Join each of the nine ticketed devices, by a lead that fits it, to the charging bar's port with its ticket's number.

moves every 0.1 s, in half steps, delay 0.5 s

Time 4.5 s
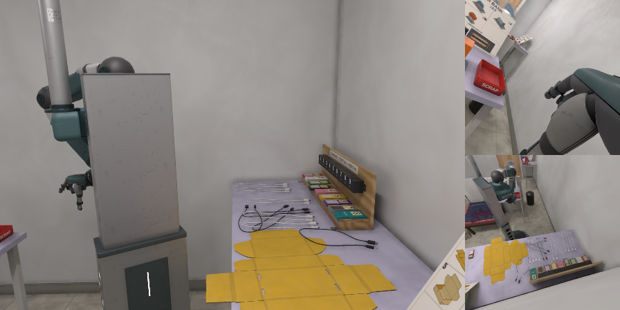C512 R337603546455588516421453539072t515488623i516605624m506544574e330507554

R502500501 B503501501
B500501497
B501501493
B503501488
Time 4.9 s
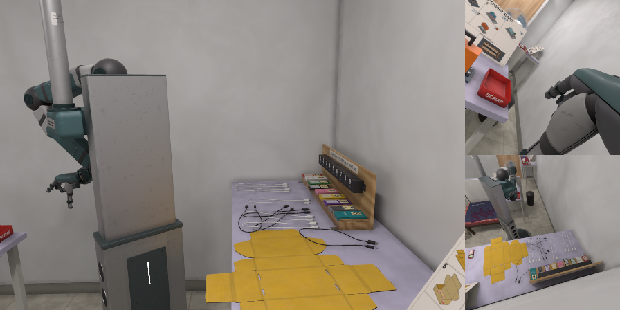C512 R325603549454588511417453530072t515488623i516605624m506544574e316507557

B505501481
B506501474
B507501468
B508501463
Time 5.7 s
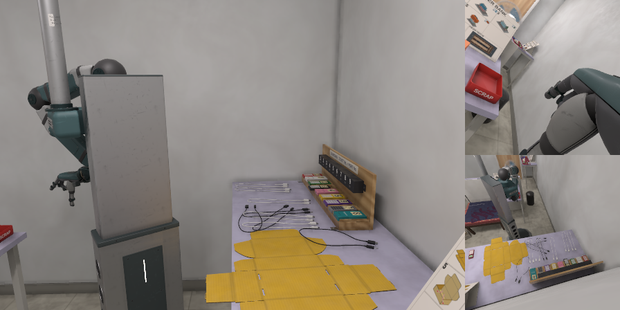C512 R325603557455588514419453535072t515488623i516605624m506544574e315507564

B513500438
B515500433
B516500430
B517500424
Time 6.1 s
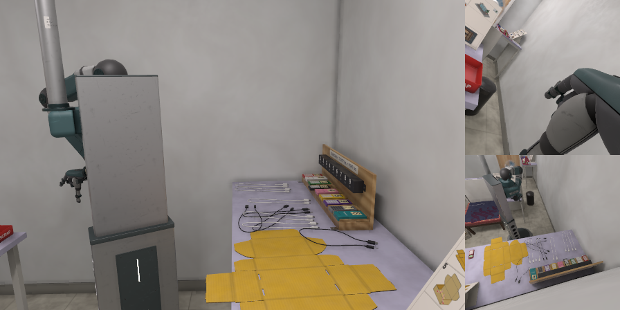C512 R328603569457588519424453544072t515488623i516605624m506544574e318507577

B517500421
B518500417
B518499414
B519499411
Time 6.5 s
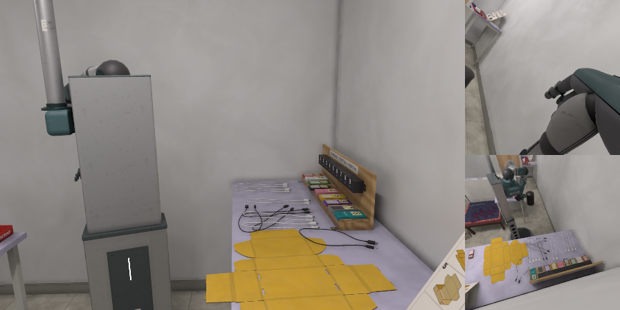C512 R334603586461588526432453557072t515488623i516605624m506544574e326507595

B520499410
B521499408
B521499406
B521498404
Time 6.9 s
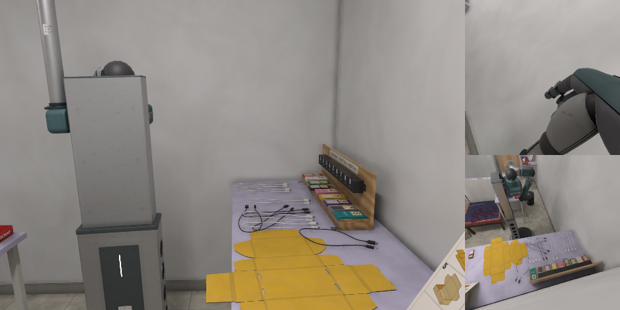C512 R346603605467588534446453570072t515488623i516605624m506544574e339507615

B521498404
B521498404
B521498405
B522498404
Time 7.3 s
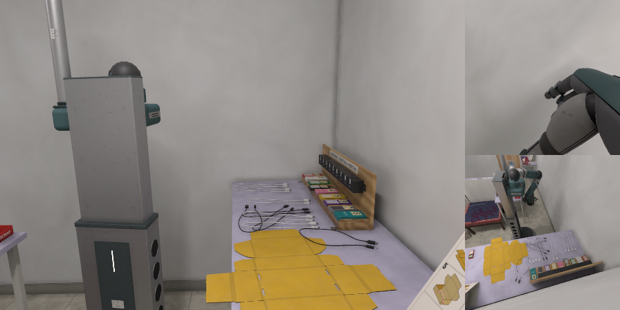C512 R364603624476588541465453581072t515488623i516605624m506544574e359507635

B522498405
B521498405
B521498407
B521498410
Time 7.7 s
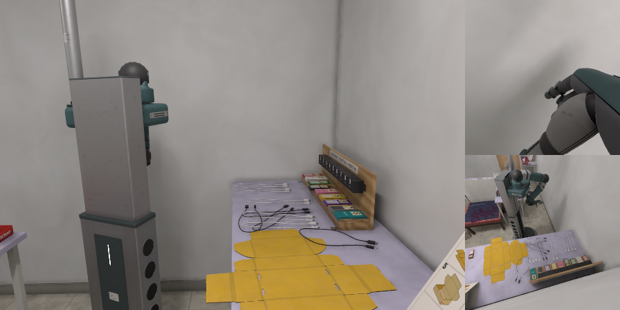C512 R387603638488588546487453587072t515488623i516605624m506544574e386507650

B520498411
B519498413
B519498416
B519498420
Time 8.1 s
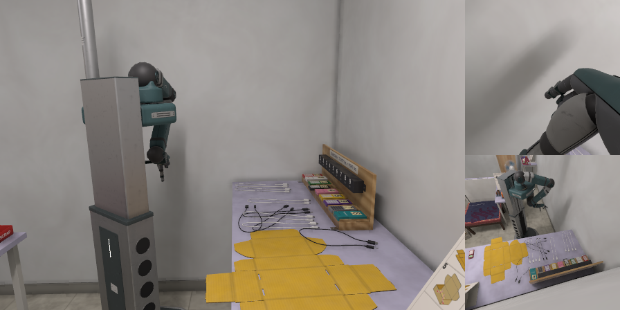C512 R414603646500588547510453588072t515488623i516605624m506544574e416507657

B518498422
B517498426
B516498431
B516498435
